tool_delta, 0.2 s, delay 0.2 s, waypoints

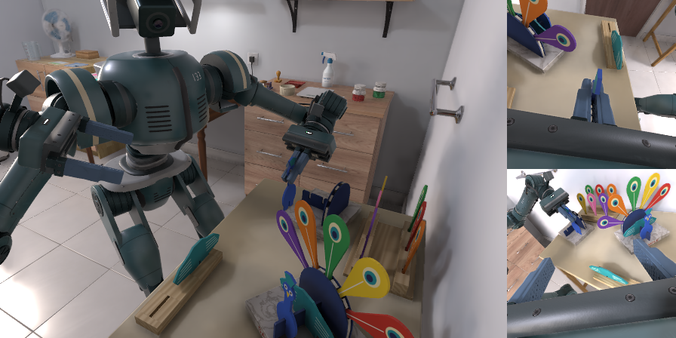R -211 222 455, 90 38 21, 20 9 -98, 110. L 83 344 605, -51 58 -63, -78 0 62, 4. Base. Camera 506, 1 47 88, 100 -1 0

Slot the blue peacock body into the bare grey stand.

R500500500 L466503457498501501497 B500500500
